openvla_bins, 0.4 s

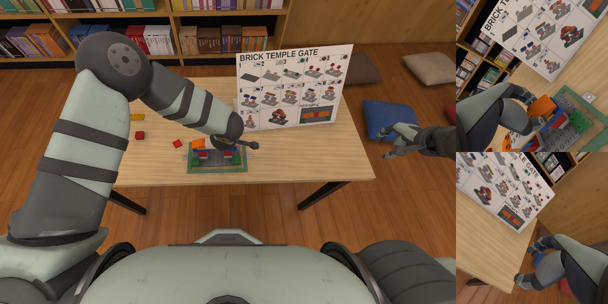R 441 -15 557, 0 48 88, 18 -86 47, 44, tips 13 11 104, 20 67 105, 5 68 105, -8 34 55. L 0 -39 693, 1 48 88, 4 88 -48, 26, tips 13 -19 104, 19 -58 105, 5 -57 105, -9 -36 47. Base. Head 0 62. Camera 1423, 0 -47 -88

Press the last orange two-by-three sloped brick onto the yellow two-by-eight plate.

128 128 128 128 128 128 140 128 128 128 128 128 128 128 128 128 128 128 128 128 130 128 128 128 128 34 127 128 128 128 128 128 128 128 128 128 128 128 128 128 128 128 128
